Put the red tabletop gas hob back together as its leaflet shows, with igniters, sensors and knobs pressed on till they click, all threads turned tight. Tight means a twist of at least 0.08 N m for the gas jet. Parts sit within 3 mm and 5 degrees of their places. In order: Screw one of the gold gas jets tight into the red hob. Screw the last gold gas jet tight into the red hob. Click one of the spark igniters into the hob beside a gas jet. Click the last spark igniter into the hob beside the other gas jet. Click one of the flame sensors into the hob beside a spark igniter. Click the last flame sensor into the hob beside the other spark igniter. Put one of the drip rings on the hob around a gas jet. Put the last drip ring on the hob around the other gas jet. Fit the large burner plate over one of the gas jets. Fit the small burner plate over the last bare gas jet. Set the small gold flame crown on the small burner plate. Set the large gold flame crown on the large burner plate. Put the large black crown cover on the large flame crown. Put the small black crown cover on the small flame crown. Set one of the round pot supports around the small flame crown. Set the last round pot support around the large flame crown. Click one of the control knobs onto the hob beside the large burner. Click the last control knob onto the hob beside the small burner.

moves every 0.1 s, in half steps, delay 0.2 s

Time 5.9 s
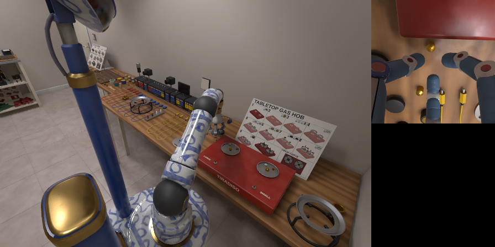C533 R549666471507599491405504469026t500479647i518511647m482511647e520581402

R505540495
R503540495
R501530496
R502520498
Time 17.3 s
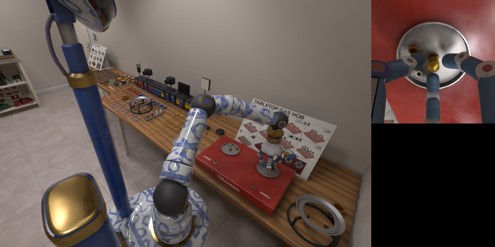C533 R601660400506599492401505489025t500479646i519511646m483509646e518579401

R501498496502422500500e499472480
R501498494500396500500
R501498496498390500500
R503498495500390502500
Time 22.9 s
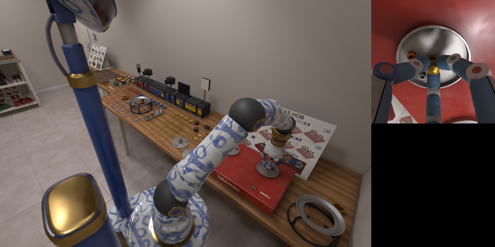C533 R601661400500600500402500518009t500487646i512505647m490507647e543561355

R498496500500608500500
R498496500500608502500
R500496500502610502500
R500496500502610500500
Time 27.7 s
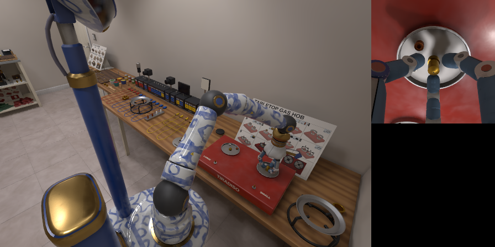C533 R602661399499600500415500448026t500479646i518511646m482511647e526570390

R502498498500388500500
R500500500500388498500
R498500500500386498500
R500498500498386500500
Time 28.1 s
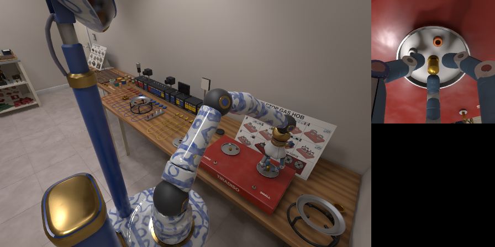C533 R602661399499600500491500400026t500479646i518511646m482511647e528566384

R500498500498388500500e509492481
R500500500500388500500
R500500500500388500500
R500500498500386500500
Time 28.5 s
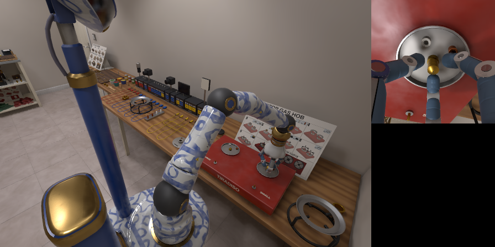C533 R601661399500600499559500420026t500479646i518511646m482511647e530564379

R500498500500386500500
R500498500500388500500
R500500500498388500500
R500500500498388498500
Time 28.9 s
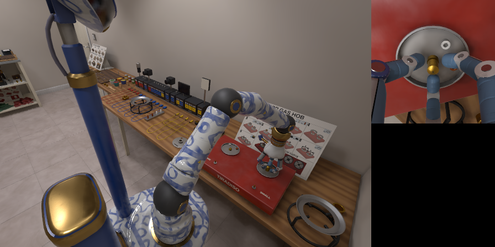C533 R601661399500600500600500499026t500479646i518511646m482511647e533562373

R500498500500386498500
R500500500500386500500
R500500500498388500500
R500500500498388500500
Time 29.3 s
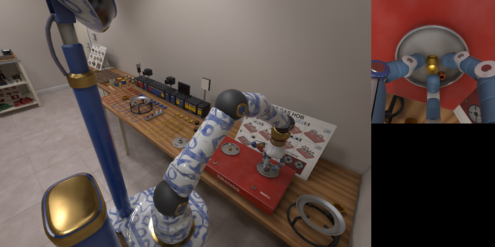C533 R601661400501600500569499573026t500479646i518511646m482511647e535560368

R498500498498388500500
R500500498500388500500
R500500500500386500500
R500500500498386500500
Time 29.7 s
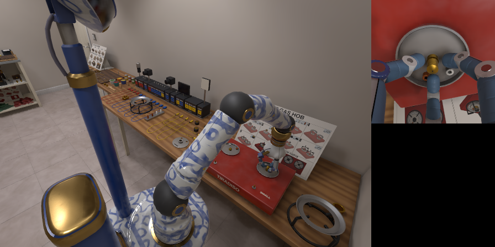C533 R601661399500600500494500600026t500479646i518511646m482511647e538560363

R500500500498388500500e510502484
R500500500500388500500
R498500500500388500500
R500500500500388498500
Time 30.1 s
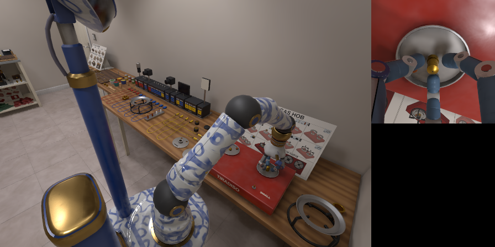C533 R601661400500600500429500570026t500479646i518511646m482511647e541561358

R500500500500386498500
R500498500498394500500
R500498498498434500500
R500500500500474500500
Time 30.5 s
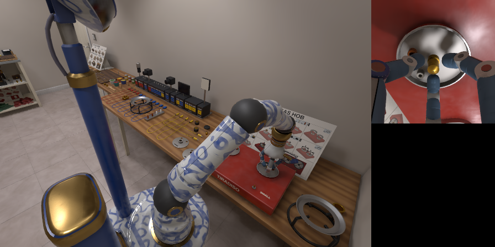C533 R601661400500600500401500486026t500479646i518511646m482511647e544561353

hold
hold
Rt500502500i498498500m502498500
Rt500504500i496497500m504497500
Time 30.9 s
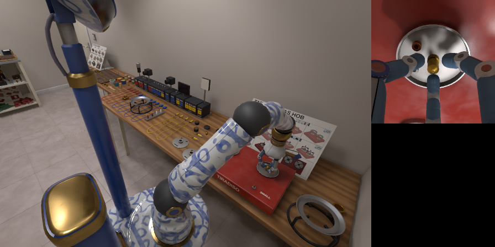C533 R601661400500600500410500457026t500479646i518511646m482511647e545562352

hold
Rt500504500i496498500m504498500
Rt500504500i496498500m505498500
Rt500504500i496498500m505498500
Rt500504500i496497500m505497500
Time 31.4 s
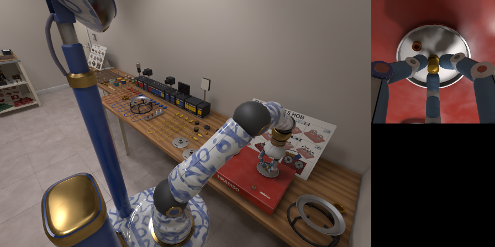C533 R601661400500600500410500457018t500483646i515509646m485508647e545562352

Rt500502499i497498498m503498498
Rt500508496i489494493m511493493
Rt500514492i482490488m518490487
R500500500500508500500t500515492i480489487m520489487
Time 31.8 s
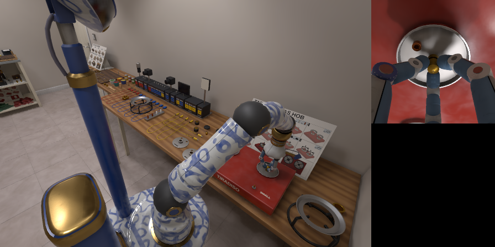C533 R601661400500600500410500457012t500486647i512507647m489507647e545562352

R500498500500544500500m519489487
R500498500502582500500
R500498500502602500500t500514492
R500498500502608500500
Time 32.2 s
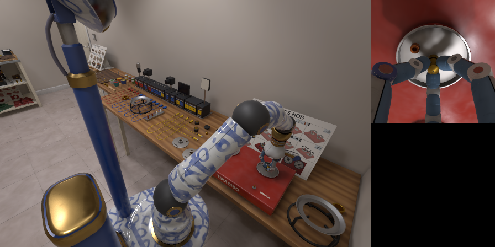C533 R601661400500600500403500477009t500487646i512507646m490506646e545562353

R500498500500608500500
R500498500500606502500
R500498500502606502500
R500498500502608500500
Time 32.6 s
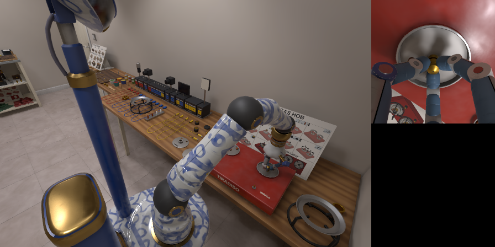C533 R601661400500600500414500551009t500487646i511507646m490506646e542561357

R500498500500608500500
R500498500500608502500
R500498500500608500500
R500498500500606500500
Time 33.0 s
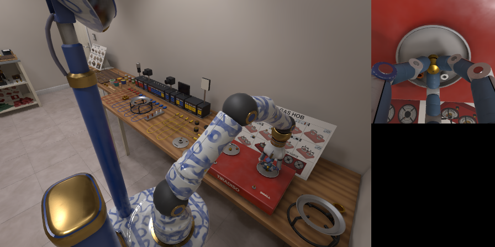C533 R601661400500600500475500597009t500487646i511506646m490506646e539560361

R500498500502606500500e484500528
R500498500502608500500
R500498500502608500500
R500498500502606500500
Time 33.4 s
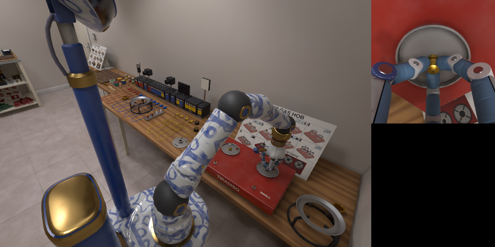C533 R601661399500600500551500586009t500487646i511506646m490506646e537560366

R500498500500606500500
R500498502500608502500
R500498502502608502500
R500498500502608500500i482489488m519491488
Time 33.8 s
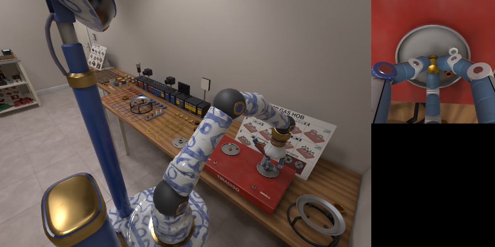C533 R601661399500600499597500526009t500487646i511506646m490506646e534561371

R500498500500606500500
R500498502500606500500
R500498502500606500500
R500498502502608500500
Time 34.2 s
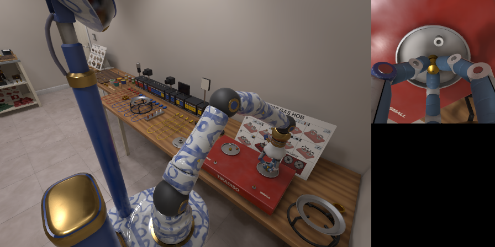C533 R601661399500600499587500450009t500487646i511506646m490506646e532563376

R500498502502608500500
R500498500500606500500
R500498500500606500500e486516530
R500498500500608500500
